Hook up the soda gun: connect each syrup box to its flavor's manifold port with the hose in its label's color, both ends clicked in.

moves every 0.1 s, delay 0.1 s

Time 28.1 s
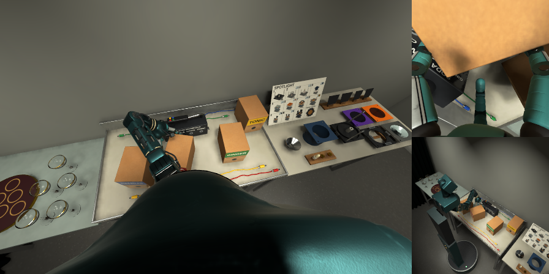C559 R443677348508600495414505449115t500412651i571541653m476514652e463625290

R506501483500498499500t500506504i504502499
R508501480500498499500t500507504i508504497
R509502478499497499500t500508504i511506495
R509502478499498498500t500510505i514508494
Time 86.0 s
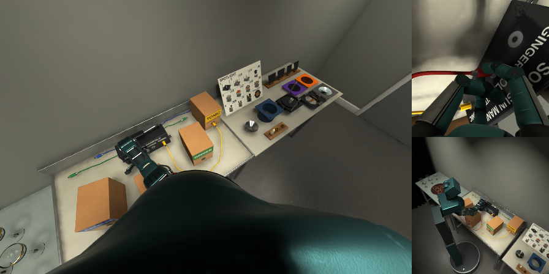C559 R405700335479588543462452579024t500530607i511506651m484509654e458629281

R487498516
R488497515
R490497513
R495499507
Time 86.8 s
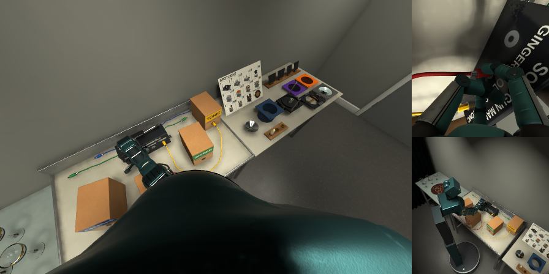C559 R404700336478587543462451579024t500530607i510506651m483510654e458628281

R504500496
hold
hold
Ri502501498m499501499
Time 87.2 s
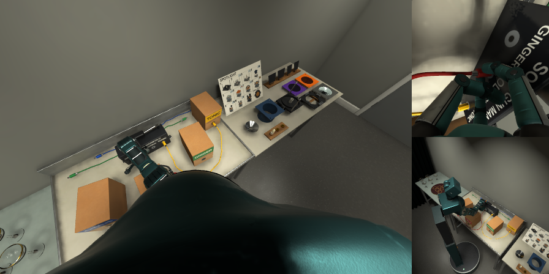C559 R405700335478587544462451578024t500530607i510506651m483510654e459629280

Ri510505499m490506500
Rm489507500
Ri509505498m489506500
Ri511506501m498501500
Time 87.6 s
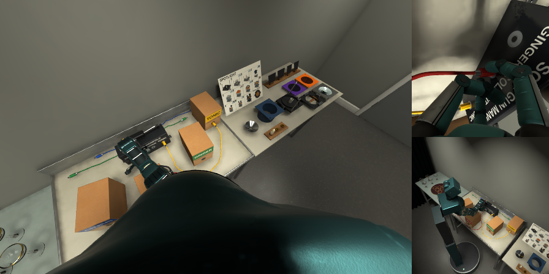C559 R405700335478587544462451578038t500530607i519511649m473515654e459629280

Ri506504502m503499499
Ri503502503
Ri499500502
hold
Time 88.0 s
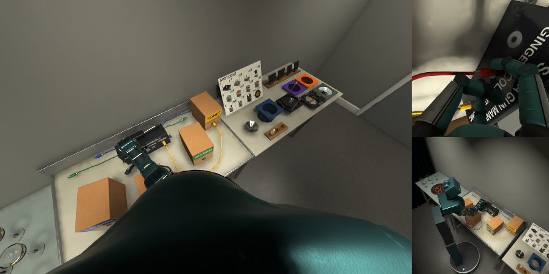C559 R405700335478587543462451579042t500530607i525515652m475514653e459629280

hold
hold
hold
R501494498
R502487496
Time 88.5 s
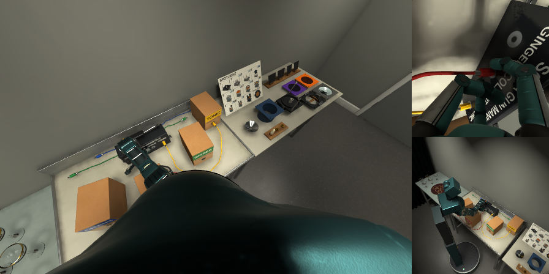C559 R405700335478587544462451579040t500530607i524514652m476514653e460630279

R504480493502497501500
R504474492504494502500
R504473494506490503500
R503475496507487504500
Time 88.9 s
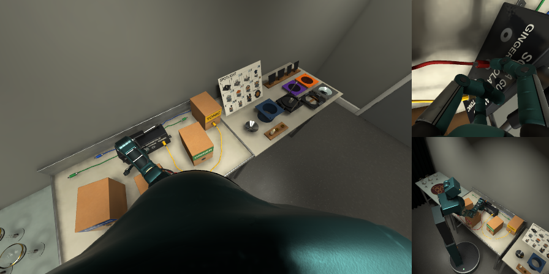C559 R406692332475586545459448575040t500529607i524514652m476514653e463633276

R503475498508485505500
R502474499508485506500
R502474499508485507500
R502474498507484508500
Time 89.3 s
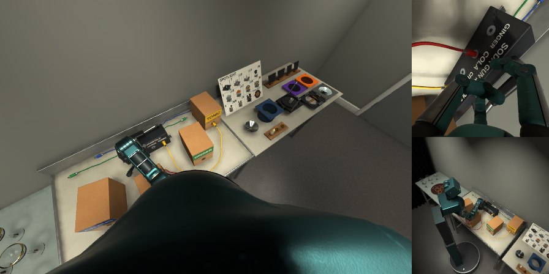C559 R407679331456577547448436556040t500530607i524514652m476514653e471639270

R502474498507484508500
R503475498507485508500
R503475498506485509500
R503477496505485509500
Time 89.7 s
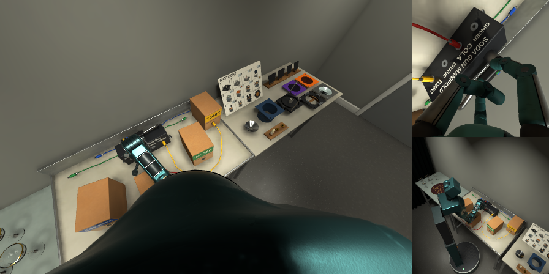C559 R408667330437565542446424536040t500529607i524514652m476514653e477641268

R504482493505486508500
R506489490504488507500
R505495490502492505500
R504500492501495503500
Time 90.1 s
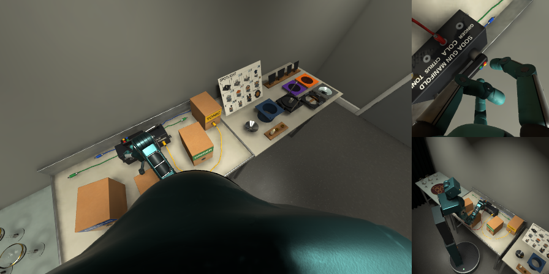C559 R409660327424556533449417522040t500530607i524514652m476514653e481642266

R501501496
hold
R500500500500500501500
R500500500
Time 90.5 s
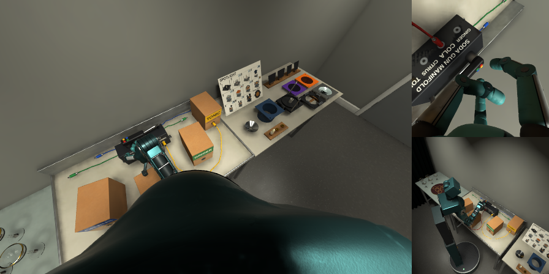C559 R410660325421553530450415519040t500530607i524514652m476514653e483643264

hold
B499500500
B493500504
B483500510
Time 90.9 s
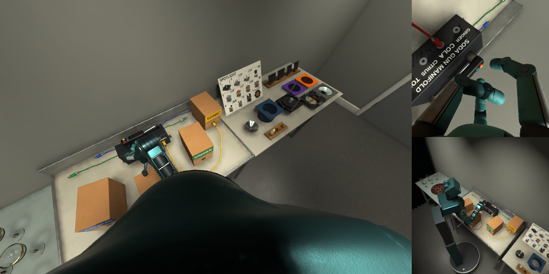C559 R410660325420553529451415519040t500530607i524514652m476514653e483643264

B470499520
B458499529
B449498533
B443498536
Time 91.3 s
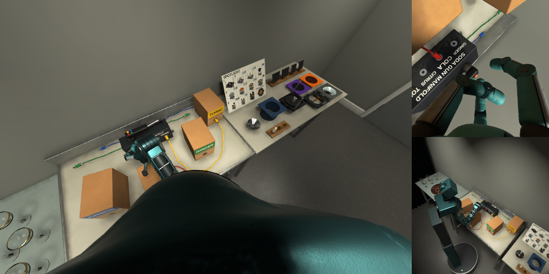C560 R410660324420553529451415519040t500530607i524514652m476514653e483643262

R500499498 B438497538
B436497538
B437497537
B440498535
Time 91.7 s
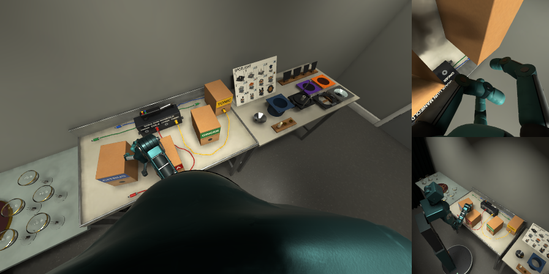C559 R410660325420553529451415519040t500529607i524514652m476514653e483643264

B446498531
B454498527
B464499521
B476499512
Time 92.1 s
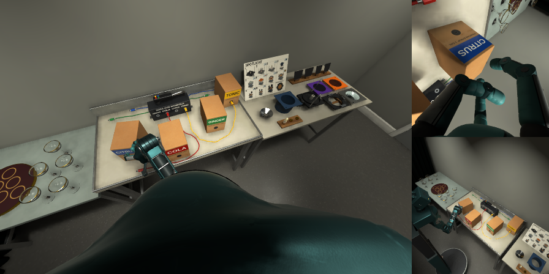C559 R410660325420552530451415518040t500530607i524514652m476514653e483643265

R501502505 B489499505
hold
hold
hold
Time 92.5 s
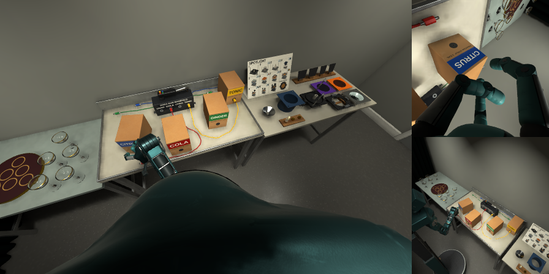C559 R410660325420553530451415519040t500529607i524514652m476514653e483643264

R500499499
hold
hold
hold
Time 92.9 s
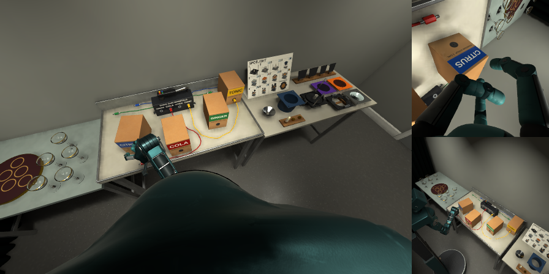C559 R410660325420553530451415519040t500530607i524514652m476514653e483643264

hold
hold
R499505501500498499500 B500500500
R499510501499496498500
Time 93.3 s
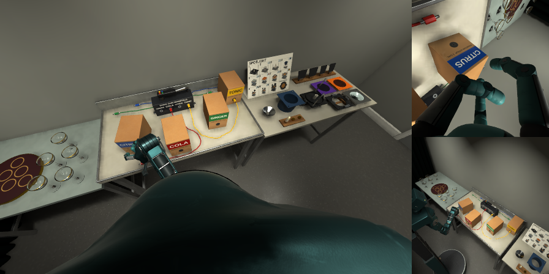C559 R410660325420553529451415519040t500530607i524514652m476514653e483643263

R498518503499494496500
R497525505499491494500
R496533506498488492500
R495538507498487491500
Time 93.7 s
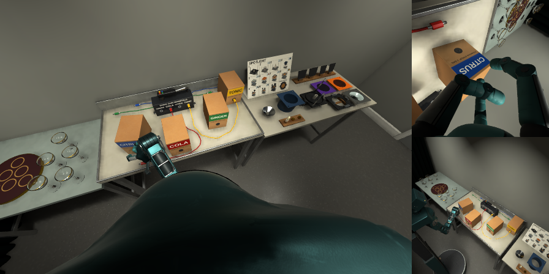C559 R409668326421557521444418515040t500530607i524514652m476514653e481642267

R495541507499486491500
R495541507499485490500
R495540507500486490500
R495540507501486490500
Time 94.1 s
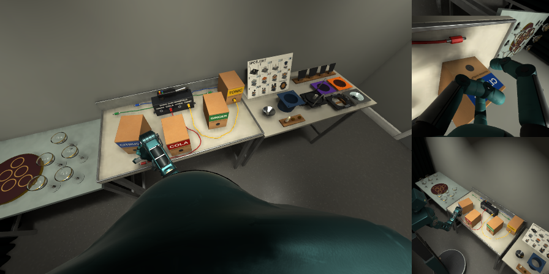C559 R407687329428569501431428501040t500530607i524514652m476514653e474637277

R496539506501487490500
R496536505501488492500
R498530502501493495500
R500525500501497497500
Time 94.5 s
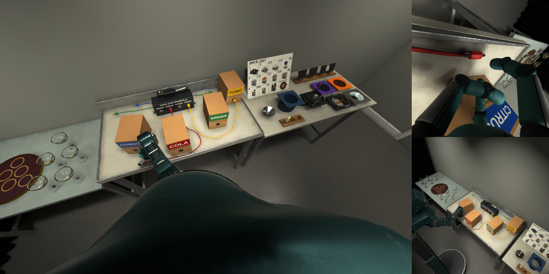C559 R405702331437577490424436488040t500529607i524514652m476514653e467631284

R501520499
R501514500
R501507500
R500502500
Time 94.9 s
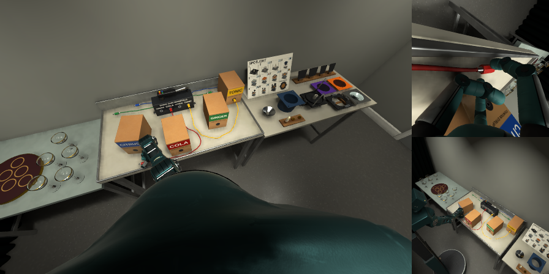C559 R405712331439579488423438485040t500530607i524514652m476514653e463626289

hold
hold
Ri500500501
Rm509495500
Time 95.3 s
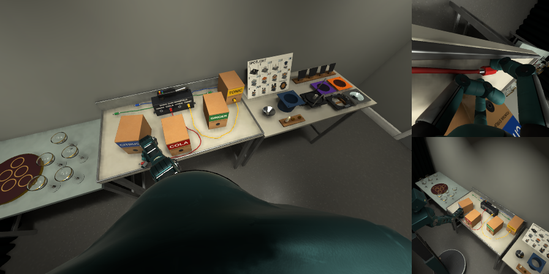C559 R405712331439579489423438485040t500529607i523514652m476514653e463626288

Ri497498501m515491497
Ri487492498m515491496
Ri485491496m513493498
Ri484491495m517490492
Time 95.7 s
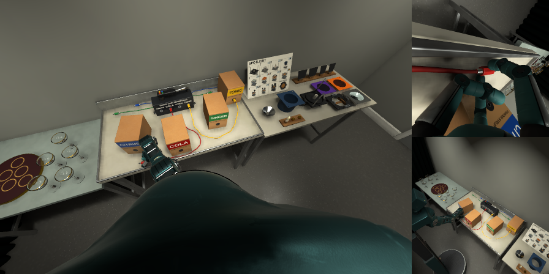C559 R405711331439579489423438485027t500530607i517510653m486508652e463627288

Ri483490493m518490490
Ri483490491m519489488
Rm518490489
hold
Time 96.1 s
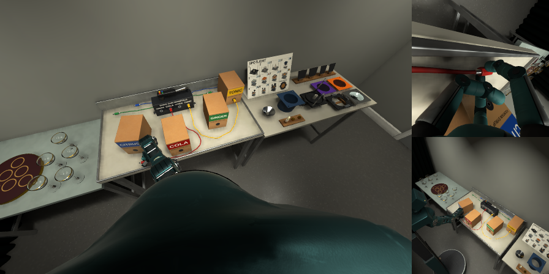C559 R405711332439578489423438485024t500530607i515509653m487507652e463627288

hold
R502497498499500500500
R502490498499500502500i483490491
R503477499499501505500
R507469495498503507500
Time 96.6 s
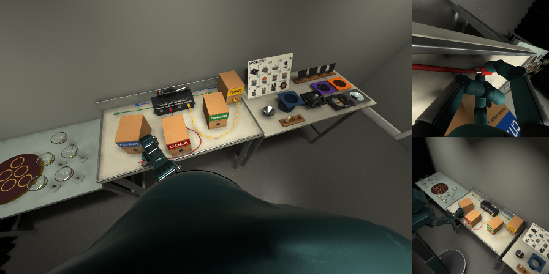C559 R405708331437577488424436486024t500529607i515509653m488507652e465629286

R512468490498509507500
R516471486499514507500
R517475484499517506500
R518479483499518505500
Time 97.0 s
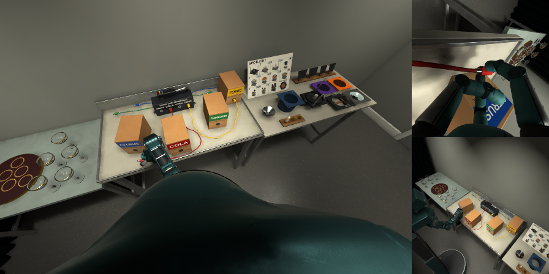C559 R411693326428570500430428500024t500530607i515509653m488507652e478640272

R519484483500518504500
R520487482500518503500
R522489480500518502500
R524490478500518501500
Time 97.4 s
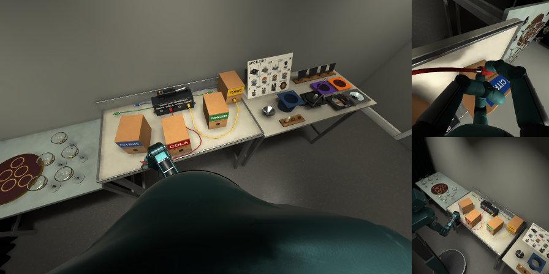C559 R419687319428567518435426516024t500529607i515509653m488507652e486644261

R526492477500518501500
R526494478500518500500
R527495479500518499500
R526497482499518499500
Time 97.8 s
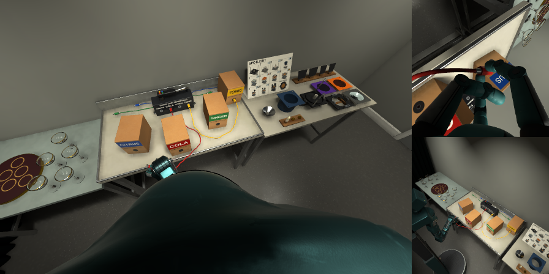C559 R432684309437567539443426535024t500530607i515509653m488507652e499646243

R526498485499519499500
R525499488500518499500
R523500492500518499500
R522501494500518498500
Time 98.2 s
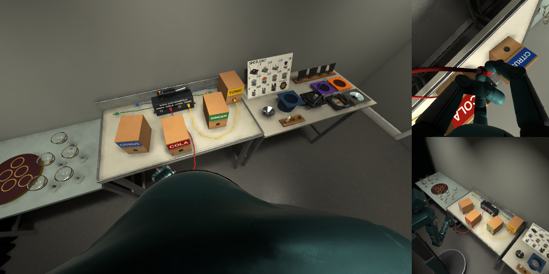C559 R442683304449568553453426548024t500529607i515509653m488507652e506645235

R522502496500518498500
R522502498499518498500
R522503500498518497500
R522503503498518497500
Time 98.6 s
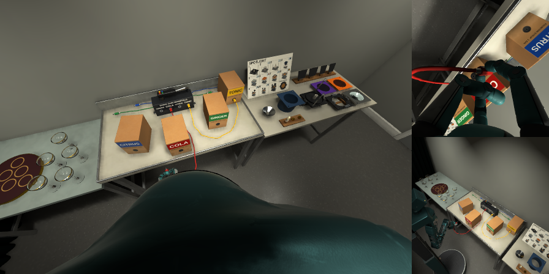C559 R452684303467570564465428561024t500530607i515509653m488507652e511644231

R526504509497517497500
R528506517496516497500
R523506532495510498500
R516506544494503500500
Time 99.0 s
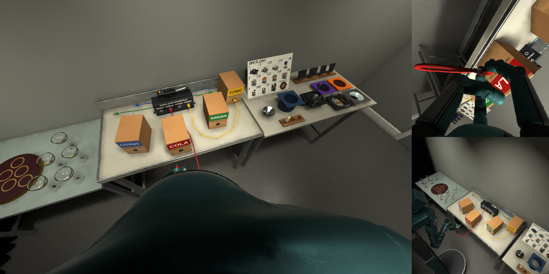C559 R464686309486574566478433571024t500529607i515509653m488507652e509644231

R509505545495499501500
R504504539496498501500
R501502528497499501500
R500501517498499501500
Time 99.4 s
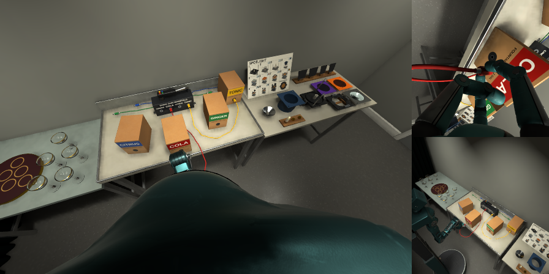C559 R468689326484578560479438575024t500530607i515509653m488507652e498646243

R500500508
hold
hold
hold
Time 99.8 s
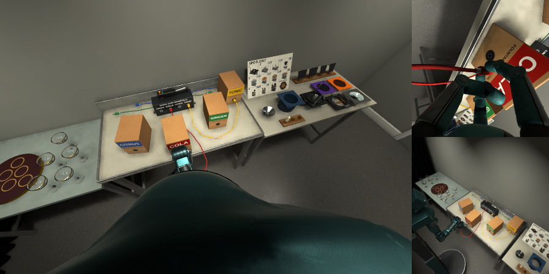C559 R468689330483579559479439576024t500530607i515509653m488507652e496646249

R499506501
R498512501499498499500
R497520502498496499500
R496525504499495500500
